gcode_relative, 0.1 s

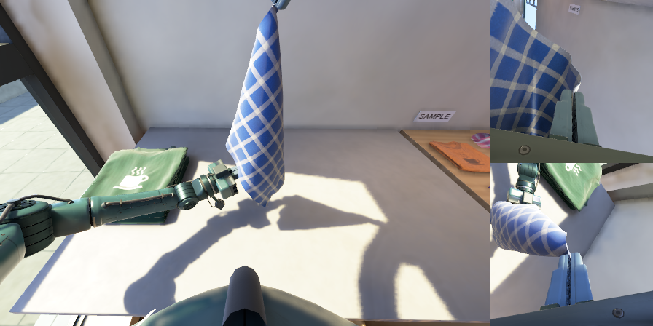R 511 -59 1341, 33 48 -81, 46 67 58, 2. L 537 -20 957, 45 -88 14, 89 46 1, 2. Base. Head 0 41. Camera 113 0 1340, 75 0 -66, 0 -100 0

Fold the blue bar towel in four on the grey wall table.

T1 G91 G1 X-1.2 Y-4.8 Z-3.0 A0.0 B-0.1 C2.0 S0.0
T2 G91 G1 X0.9 Y10.0 Z5.8 A1.7 B0.9 C-2.0 S5.5
